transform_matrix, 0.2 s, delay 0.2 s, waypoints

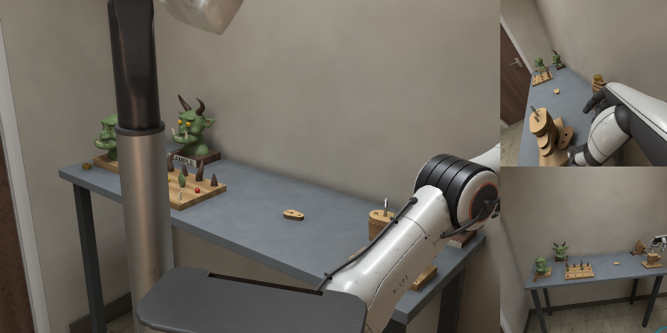R 638 -213 983, -29 67 -68, 92 39 -1, 57, tips 22 13 177, 22 120 178, 9 62 105, -14 57 94, -31 55 85. Base. Camera -558 -133 1513, 89 30 -35, 31 -95 -1
matrix: -0.260 0.922 -0.288 0.638 0.631 0.388 0.672 -0.213 0.731 -0.007 -0.682 0.983; gripper: 0.057; thumb: 0.022 0.013 0.177; index: 0.022 0.120 0.178; middle: 0.009 0.062 0.105; ring: -0.014 0.057 0.094; little: -0.031 0.055 0.085
base: 0.000 0.000 0.000

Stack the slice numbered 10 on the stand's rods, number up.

matrix: -0.298 0.904 -0.307 0.638 0.635 0.428 0.643 -0.198 0.713 -0.003 -0.701 0.963; middle: 0.009 0.062 0.106; little: -0.030 0.055 0.085
base: 0.000 -0.001 0.000
